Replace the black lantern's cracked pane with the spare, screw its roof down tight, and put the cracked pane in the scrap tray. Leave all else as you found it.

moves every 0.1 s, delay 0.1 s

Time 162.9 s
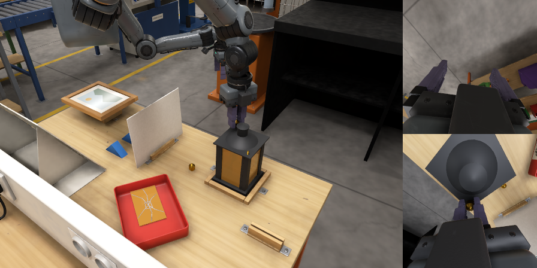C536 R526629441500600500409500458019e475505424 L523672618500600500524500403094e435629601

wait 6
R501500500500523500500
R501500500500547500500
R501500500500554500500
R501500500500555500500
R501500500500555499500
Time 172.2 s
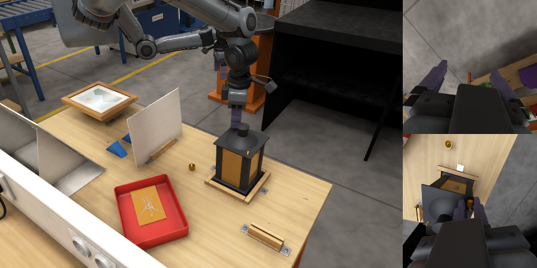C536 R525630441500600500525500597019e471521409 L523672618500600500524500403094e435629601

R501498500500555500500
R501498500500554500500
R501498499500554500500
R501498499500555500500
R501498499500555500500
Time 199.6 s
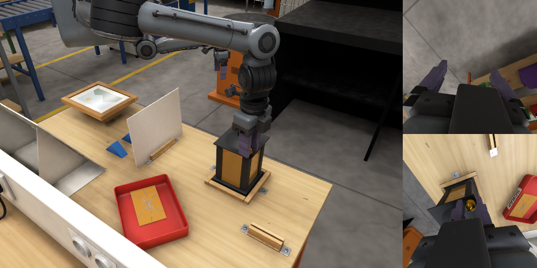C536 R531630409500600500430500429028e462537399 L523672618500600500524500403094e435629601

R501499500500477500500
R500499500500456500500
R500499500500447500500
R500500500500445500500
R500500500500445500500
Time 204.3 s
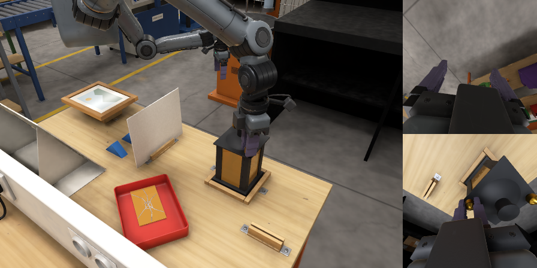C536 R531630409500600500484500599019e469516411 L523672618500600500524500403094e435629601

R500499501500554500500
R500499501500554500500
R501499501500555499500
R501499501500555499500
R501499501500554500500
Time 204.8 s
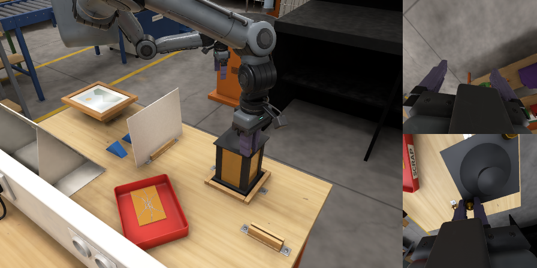C536 R531630409500600499584500554019e465527403 L523672618500600500524500403094e435629601

R501499501501554500500
R501499501500555499500
R501499501500555500500
R501499501501554500500
R501499501500554499500e498504498
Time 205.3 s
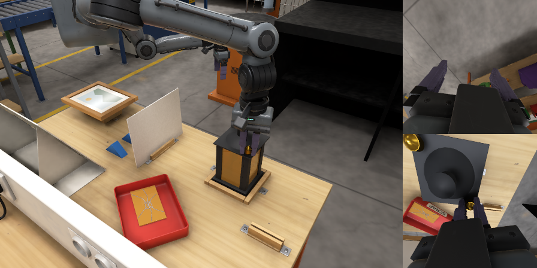C536 R531630409499600499593500463019e463533401 L523672618500600500524500403094e435629601

R502499501500555500500
R502499501500555500500e500500500
R501499501500554499500e499498500
R502499501500554499500
R502499501500555500500e500500500
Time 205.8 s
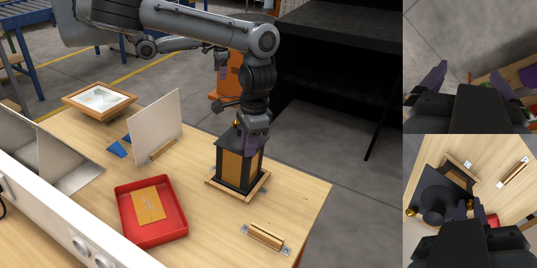C536 R531630409499600500503500400019e463535400 L523672618500600500524500403094e435629601

R502499501500555499500
R502499501500551499510
R501499500500531500509
R501499500500510500500
hold
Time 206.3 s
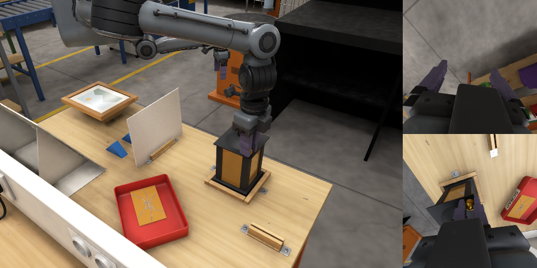C536 R531630409499600500431500428019e463537399 L523672618500600500524500403094e435629601

hold
hold
R500501500500496500500
R500501500500477500500
R500500500500456500500
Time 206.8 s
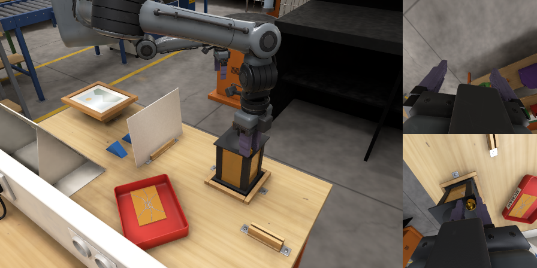C536 R532629410500600500432500427028e463537399 L523672618500600500524500403094e435629601

R500499500500447500500e501487504
R500499500500445500500
R500500500500445500500
R500500500500445500500
R500500500500446500500
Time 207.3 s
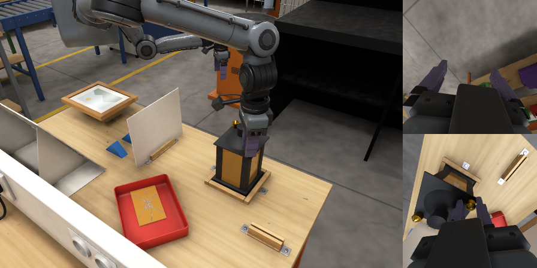C536 R531630410500600500531500405028e465529402 L523672618500600500524500403094e435629601

R500500500500446500500
R500500500500445500500e504483509
R500499500500445500500
R500499500500446500500
R500500500500446500500
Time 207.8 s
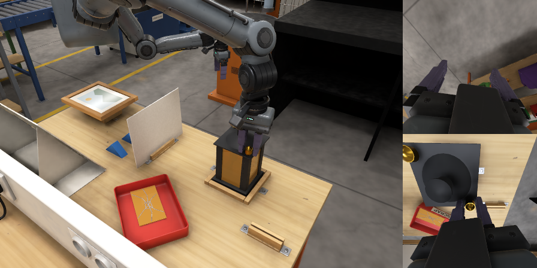C536 R531629409500600499596500471028e466522406 L523672618500600500524500403094e435629601

R500500500500445500500e506483513
R500500500500445500500
R500500500500446500500
R500500500501446500500
R500500500501446500500
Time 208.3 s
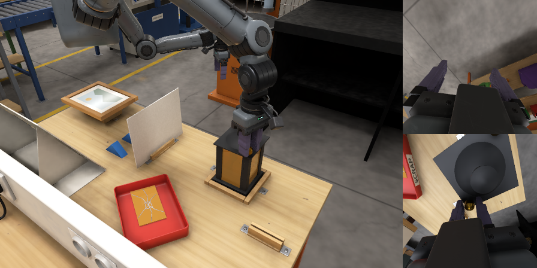C536 R531629409500600499573500569028e470514413 L523672618500600500524500403094e435629601

R500500500500445500500e509486517
R500500500500445500500
R500500500500446499500e506492512
R500499500500446499500e503495507
R500499500500445500500e501498503
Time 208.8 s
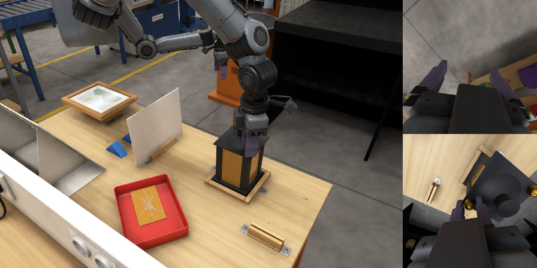C536 R531630410500600500476500597028e474507421 L523672618500600500524500403094e435629601

R500500500500445500500e500501499
R500501500500446500500e500501499
R500500499500446500500e500501499
R500500499500449500485e501500501
R500500500500468500500
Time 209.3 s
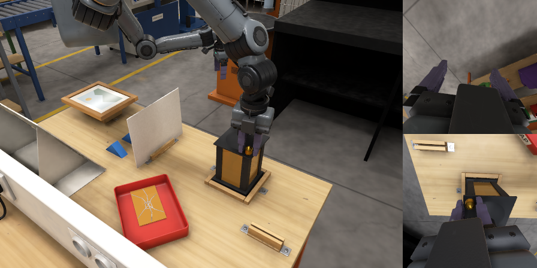C536 R531629409500600500404500527028e475507422 L523672618500600500524500403094e435629601

hold
hold
R500500500500500500500
hold
R500500500500500500493
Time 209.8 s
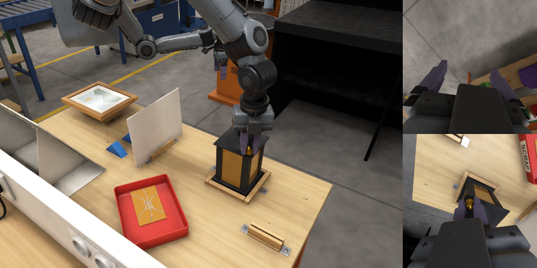C536 R531629409500600500400500499019e475506423 L523672618500600500524500403094e435629601

R500500500500500500504
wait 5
R500500500500524500500
R500500500500547500500
R500500500500554500500
R500500500500554500500
R500500501500554500500
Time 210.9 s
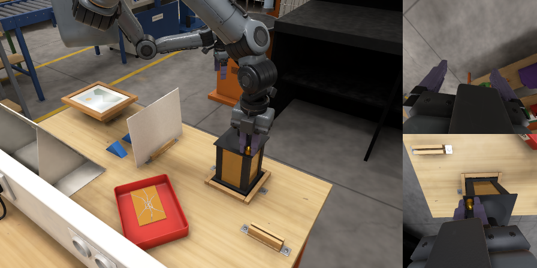C536 R531629409500600500415500553019e472510418 L523672618500600500524500403094e435629601

R500500501500555500500
R500500501500555500500
R500500501500554500500
R501500501500554499500
R501500501500555499500
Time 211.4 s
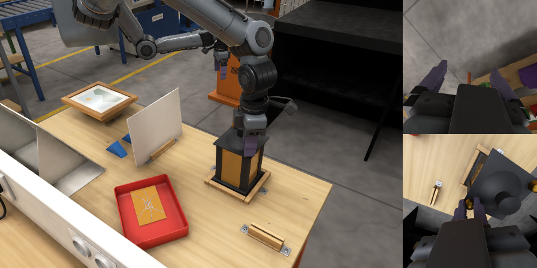C536 R531629409500600500505500600019e468518409 L523672618500600500524500403094e435629601

R501500501500555500500
R501500502500554500500
R501500502500554499500
R501500501500555499500
R501500501501555499500
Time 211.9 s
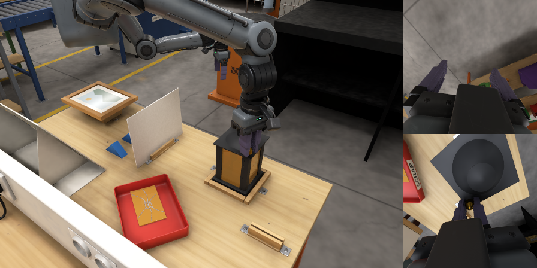C536 R531630409500600499589501545019e465527403 L523672618500600500524500403094e435629601

R501500501501554500500
R501500501500554500500
R501500501500555499500
R501500501500555499500e498507497
R502500501500554500500e500500500
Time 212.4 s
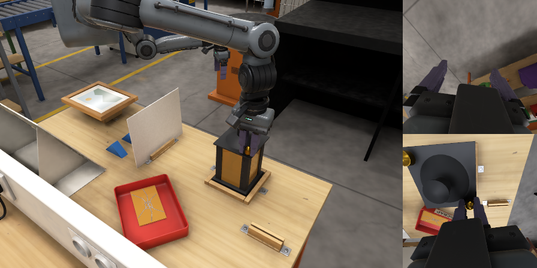C536 R531630409500600499583500444019e463534400 L523672618500600500524500403094e435629601

R502500501500554500500e501499501
R502500501500555499500e500500500
R502500501500555499500
R502500501500555499500e500499500
R502500501500555499500
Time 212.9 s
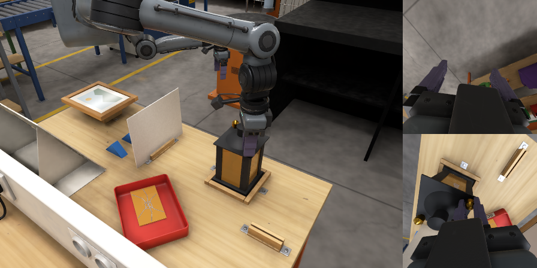C536 R531630409499600500492500400019e463535400 L523672618500600500524500403094e435629601

R502501501500550499510
R502500500500531499509
hold
hold
R500501500500496500500
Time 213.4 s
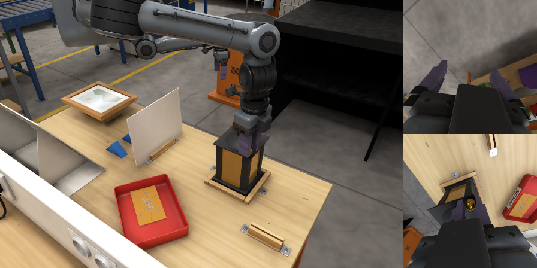C536 R532630409500600500430500429028e463537399 L523672618500600500524500403094e435629601

R499500500500476500500
R500499500500455500500
R501499500500446500500
R500500500500445500500
R500500500500445500500
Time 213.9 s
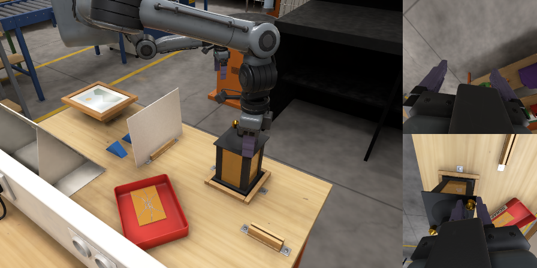C536 R532629409500600500480500402028e463533400 L523672618500600500524500403094e435629601

R500500500500444500500e504483508
R500500500500444500500
R500500500500445500500
R500500500500445500500
R500500500500445500500
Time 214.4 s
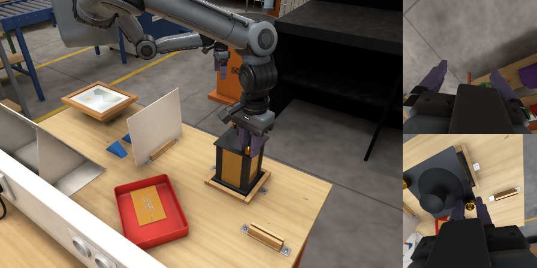C536 R531630409500600500583500444028e466524405 L523672618500600500524500403094e435629601

R500500500500445500500
R500500500500445500500e506482512
R500500500500445500500
R500500500500445499500
R500500500500445500500
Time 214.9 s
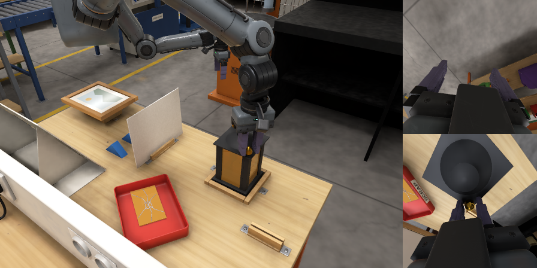C536 R532630409500600499589500546028e469515412 L523672618500600500524500403094e435629601

R500499500500445500500
R500499500501444500500e508486517
R500500500500444500500
R500500500500445500500
R500500500500445500500e505494509
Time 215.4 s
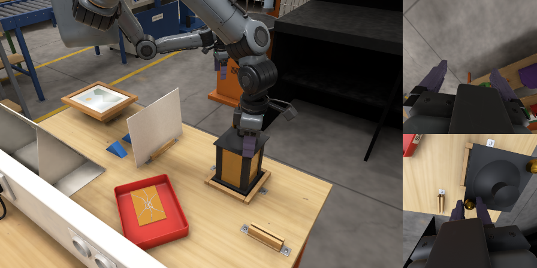C536 R531630409500600500513500599028e473509419 L523672618500600500524500403094e435629601

R500500500500445500500e502497504
R500500500501449500472e502498503
R500500500501469500500
R500500500500489500500
hold
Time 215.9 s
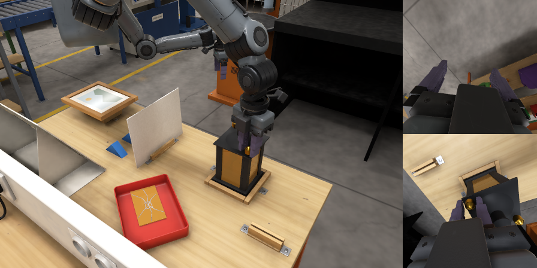C536 R531630409500600500430500571024e475507423 L523672618500600500524500403094e435629601

hold
hold
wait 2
R500499500500524500500
R500499500500548500500
R500499500500555500500
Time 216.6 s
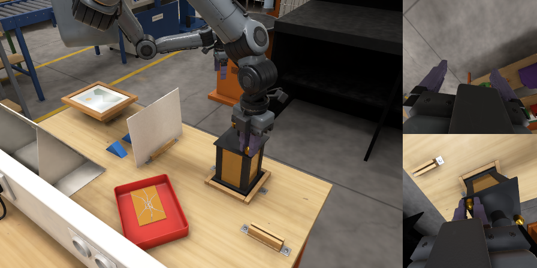C536 R531630409500600500440500580019e475507422 L523672618500600500524500403094e435629601

R501499500500555500500
R501499501500554500500
R501499501500555500500
R501499501500555500500
R501499501500555500500
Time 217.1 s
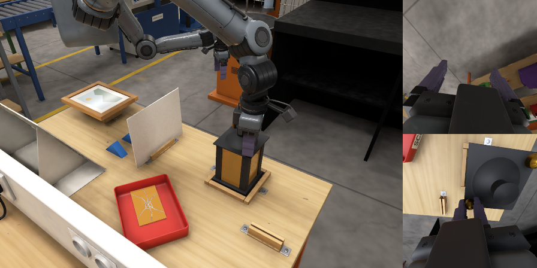C536 R531630409500600500541500591019e469515412 L523672618500600500524500403094e435629601

R501499501500555500500
R500499501500555500500
R500499501500555500500
R501500501500555500500
R501500501500555500500e496513493
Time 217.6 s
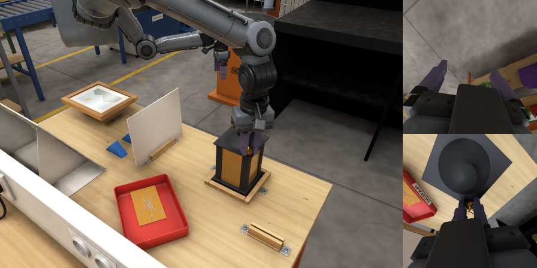C536 R531630409500600500600500509019e466524405 L523672618500600500524500403094e435629601

R501499501500555500500
R501499501500555500500
R501499501500555499500
R501500501500555499500
R502499501500555500500
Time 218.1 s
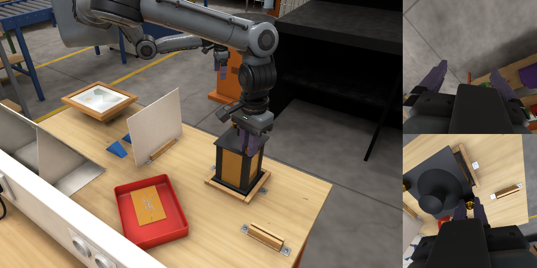C536 R531630409500600499547500412019e463533400 L523672618500600500524500403094e435629601

R502499501500555500500e500503499
R502499501500551499500e500499500
R502499500500532499500
R501499500500512500500
R501499500500503500500
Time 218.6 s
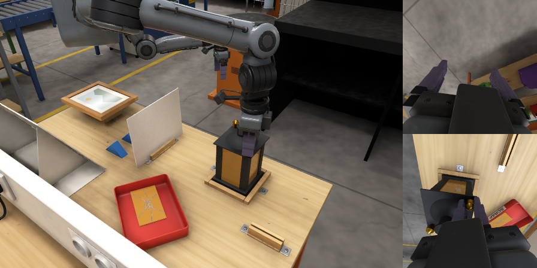C536 R531630409500600500470500405020e463534400 L523672618500600500524500403094e435629601

hold
hold
R501499501500501500510
R501499501500501500508
hold
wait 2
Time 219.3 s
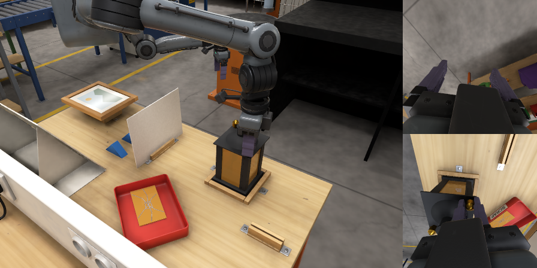C536 R531630409499600500468500405021e464534400 L523672618500600500524500403094e435629601

R500500500
R499494499500500500500
R499483499e496487502
R499470501500500500532e496472507
R498457501e493464510
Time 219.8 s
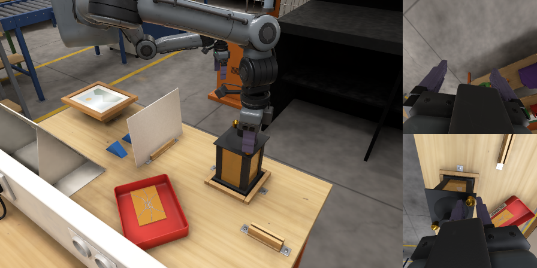C536 R531624410500600500468500405028e463532401 L523672618500600500524500403094e435629601

R494452503e488461511
R488454507e484460512
R486462509e483466511
R488474507e486479507
R492485505
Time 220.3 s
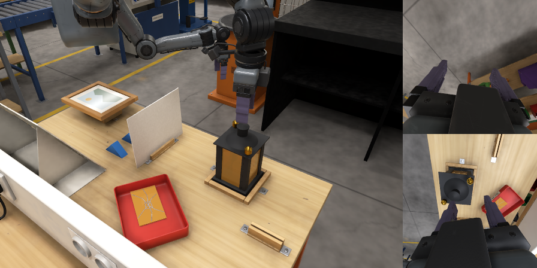C536 R526601413500600500468500405060e455512406 L523672618500600500524500403094e435629601

hold
hold
hold
hold
hold
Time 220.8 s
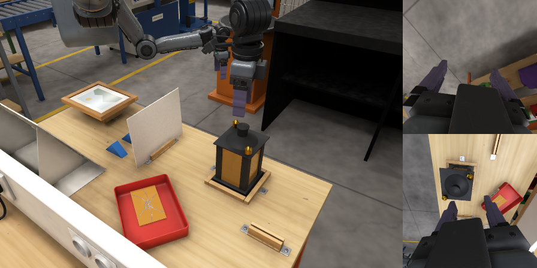C536 R525598413500600500468500405060e453509407 L523672618500600500524500403094e435629601

hold
hold
hold
hold
hold
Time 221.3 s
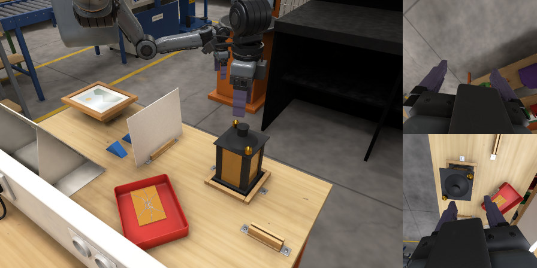C536 R525598413500600500468500405060e453509407 L523672618500600500524500403094e435629601

done
